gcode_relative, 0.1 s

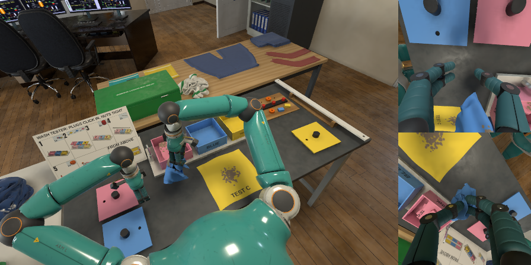R 401 -18 222, -1 1 -100, -76 65 1, 1, tips 0 -9 143, 12 9 145, -12 9 145. L 399 165 121, 0 0 -100, 100 1 0, 35, tips 0 27 145, 12 -25 147, -12 -26 146. Base. Camera -85 67 850, 66 -24 -71, -42 -90 -9

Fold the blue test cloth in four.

T1 G91 G1 X0.4 Y-0.6 Z9.0 A0.0 B0.0 C0.0 S0.0
